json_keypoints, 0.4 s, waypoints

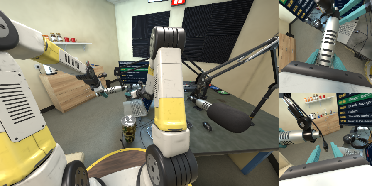R 687 -110 276, 81 47 -34, 50 -86 0, 44. L 656 78 315, 57 -23 -79, -82 -23 -52, 52. Camera -47 -23 661, 86 -22 -47, -25 -97 0
{"right": {"points": [589.8, -166.8, 317.0, 671.2, -82.6, 275.7, 703.2, -137.6, 275.7]}, "left": {"points": [587.9, 105.4, 409.4, 626.7, 69.2, 295.9, 685.7, 85.9, 333.6]}}

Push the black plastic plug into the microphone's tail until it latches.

{"right": {"points": [614.2, -151.7, 307.5, 695.8, -67.7, 266.4, 727.7, -122.7, 266.4]}, "left": {"points": [587.9, 104.7, 408.7, 630.9, 69.6, 297.9, 681.7, 84.5, 330.2]}}
